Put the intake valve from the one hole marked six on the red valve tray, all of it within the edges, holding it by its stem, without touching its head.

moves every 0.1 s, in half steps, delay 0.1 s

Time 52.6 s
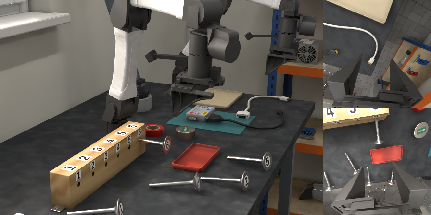C518 R511603565500600501535499594075 L598617726498600499533501595075

hold
R493500502498500500500
R480502505494500499490
R461506517490502498500
R435512535486504497482
R418520545483506496500
R414536546481510495494
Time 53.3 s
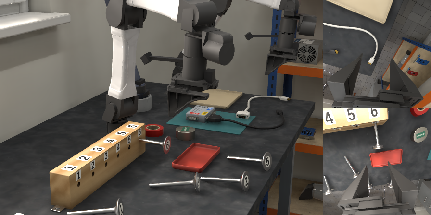C518 R506605569500600501535500594055 L598617726498600499533501595075

R424552540483512496500
R443564531486514498500
R462560519490512499500
R479546509494510500500
R487528501
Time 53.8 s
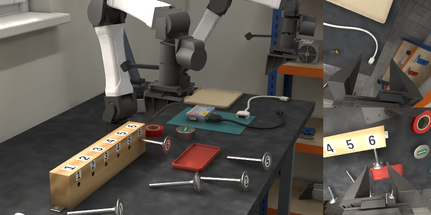C518 R493613578500600496539504592049 L598617726498600499533501595075

hold
hold
hold
R495504495496506499497
R497514489492502498497
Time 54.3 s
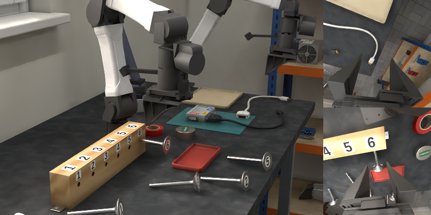C518 R493615578501600495540504592049 L598617726498600499533501595075

R499526481489500495500
R497546479487502493500
R495562478485502492500
R492572482491502496500
R491574487496502501497
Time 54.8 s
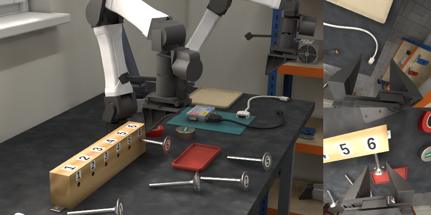C518 R492622578502600493541505591046 L598617726498600499533501595075

R492564492497500503500
R493552496499500504500
R492540500501500504500
R492528500501500504500
R492518500
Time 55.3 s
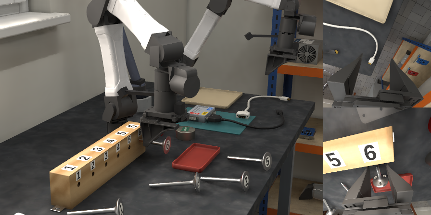C518 R491630578501600493541505591043 L598617726498600499533501595075

hold
hold
hold
R492510500501500504460
R492510500501500504460
R492508500501500504463
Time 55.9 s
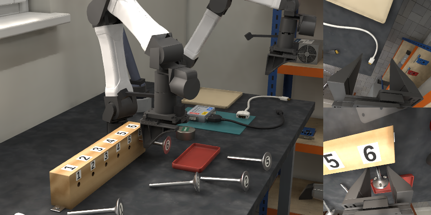C518 R491631578502600493541505591037 L598617726498600499533501595075

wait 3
R497508497500500502500
R526498480495498488500
R557490463489498477500
R576486453486498467500
R590484445483498463500
R600482441479498460500
R603482437478498457500
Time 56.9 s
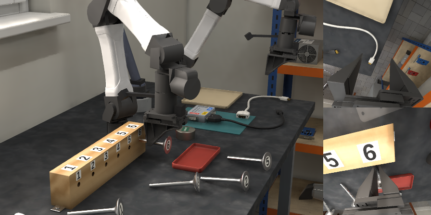C518 R494631577505600494541504591010 L598617726498600499533501595075

R584484447
R567486455484498475500
R557484461
R548484467488498482500
hold
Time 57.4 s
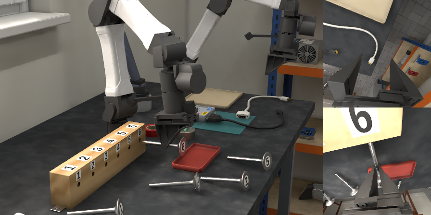C518 R504630572518597487541505591010 L598617726498600499533501595075

hold
hold
hold
R515486498499484496500
R509484504502468500500
R513480507504452501500
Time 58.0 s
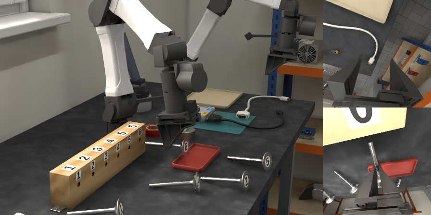C518 R504630571520597486541505591009 L598617726498600499533501595075

R516476508503440503500
R527474507502432500500
R534474504502430499500
R538476504500428498500
R541476502500428498500
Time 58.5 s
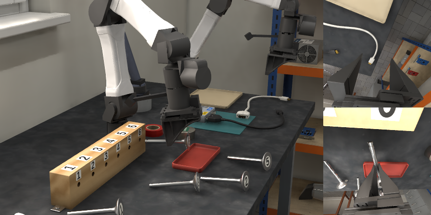C518 R507627573520598494509504599009 L598617726498600499533501595075

R545478503499428498500
R548482504499430496500
R551484503499430496500
R551486503501430496500
R553488503501430496500
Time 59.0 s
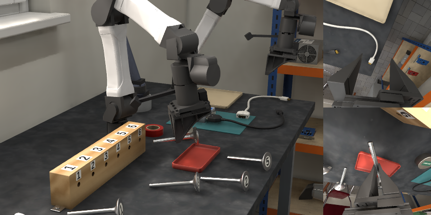C518 R512626573521598501474505596009 L598617726498600499533501595075

R553490503499430496500
R552494505499428496500
R550498507499428496500
R550500505499428496500
R548502504499428496500
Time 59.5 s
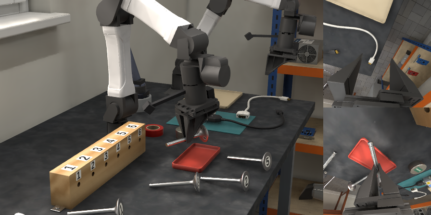C518 R518626574519598507445505583009 L598617726498600499533501595075

R548504504499428496500
R544508505499430496500
R535518509501432496500
R526526511502434499500
R522528510502444499500
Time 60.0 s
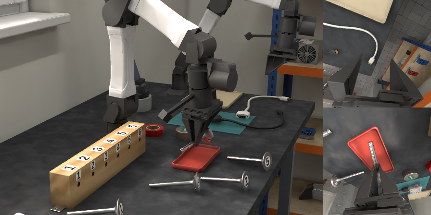C518 R523629575515598513418505556009 L598617726498600499533501595075

R518526509502454499500
R514522510504466499500
R510518511504478499500
hold
hold
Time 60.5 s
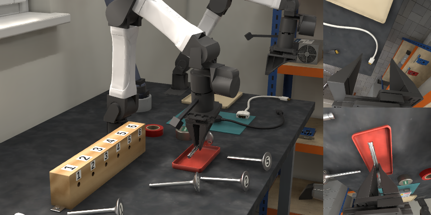C518 R525631574512598515409505541009 L598617726498600499533501595075

hold
hold
R507508514503498497500
R510510519501498494500
R509520523502496492500
R509532523504492493500
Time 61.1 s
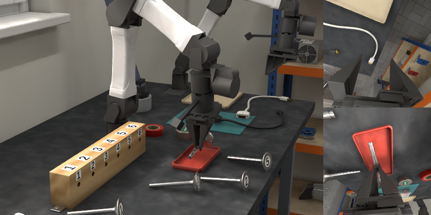C518 R525632575512598515409505540009 L598617726498600499533501595075

R505536522503494495500
R504534517505496497500
R505526514
R503520511504496499500
R503518511
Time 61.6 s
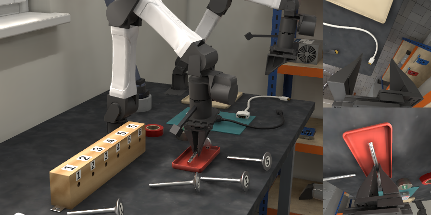C518 R524637577512598516408505539010 L598617726498600499533501595075

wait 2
R503506511504496499510
R502496509502496500517
R502494509
R499490510
R491476512503496503500
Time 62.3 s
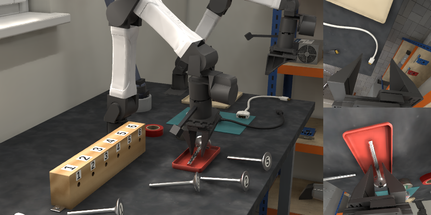C518 R524637577512598516408504539027 L598617726498600499533501595075

R482454514505496505500
R477424511507496506500
R480392499505496503540
R486374484502496499540
R487374472499496496540
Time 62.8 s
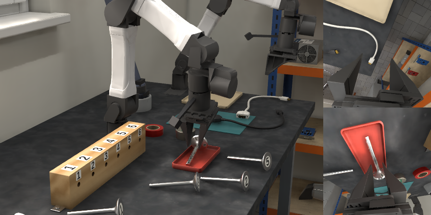C518 R522627577509598518407501538050 L598617726498600499533501595075

R488402468499500496525
R493434469501500496500
R495462480
hold
R499488496502498499500
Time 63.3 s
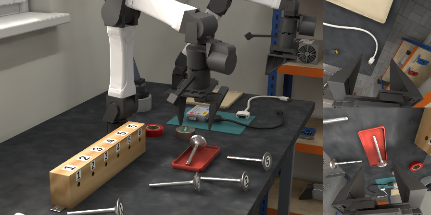C518 R522615572511598516408504539075 L598617726498600499533501595075

hold
hold
hold
R516510496493504494494
R526526496484510492472
R535554501478510490500
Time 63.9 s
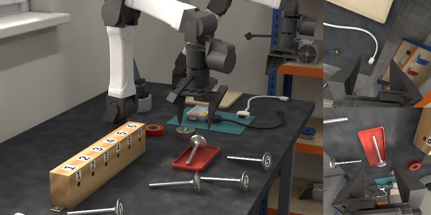C518 R521615572511598517408504539069 L598617726498600499533501595075

R533582508475510492500
R526598513480506497500
R516600508488504499500
R508586502494504500500
R502572500497502503500
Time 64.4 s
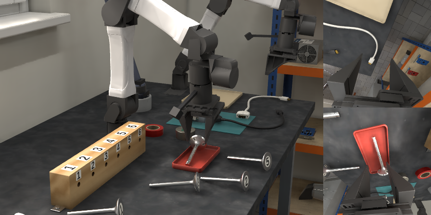C518 R524628576511599510408506539047 L598617726498600499533501595075

R495556503500502506500
R492538506
R493524504
R495516505499500504500
hold
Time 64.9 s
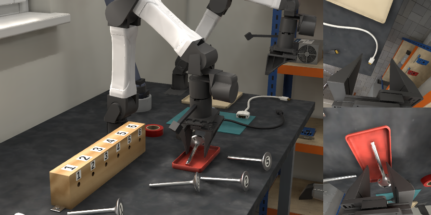C518 R524636576510599510409505540047 L598617726498600499533501595075

hold
R495510503499500504461
hold
hold
hold
hold
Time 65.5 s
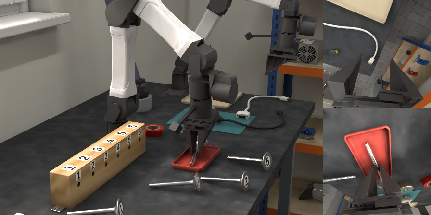C518 R524636576510599510409505540010 L598617726498600499533501595075

hold
R495512503499500504507
hold
hold
hold
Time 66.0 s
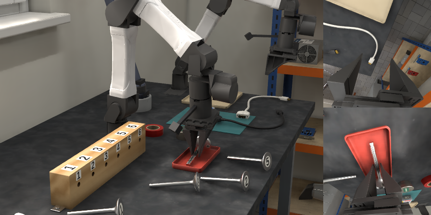C518 R524636576510599510409505540017 L598617726498600499533501595075

hold
hold
R493510504500500506517
hold
hold
hold
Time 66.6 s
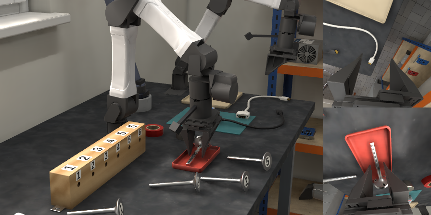C518 R524637576510599510409506540034 L598617726498600499533501595075

R488496505
R482472508502498509500
R475442508504498509500
R472408503504496509500
R480378491501494502536
R486364476499494498500
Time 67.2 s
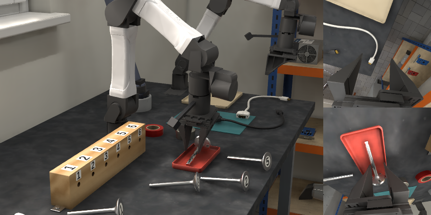C518 R521632577506599513408500540034 L598617726498600499533501595075

R486382467497498495537
R488416466499500498500
R492448473500500498500
hold
R498484491
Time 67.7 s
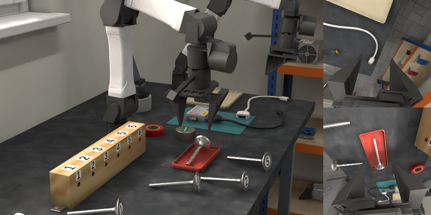C518 R521615571510599510409505541075 L598617726498600499533501595075

hold
hold
hold
hold
hold
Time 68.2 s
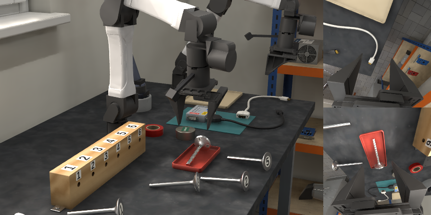C518 R521614571509599511408504540075 L598617726498600499533501595075

hold
hold
hold
hold
hold
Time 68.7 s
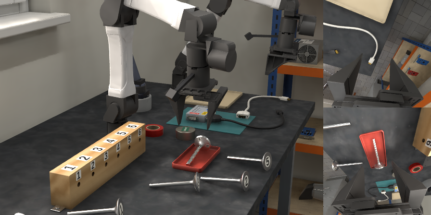C518 R521614571509599511408504540075 L598617726498600499533501595075

done
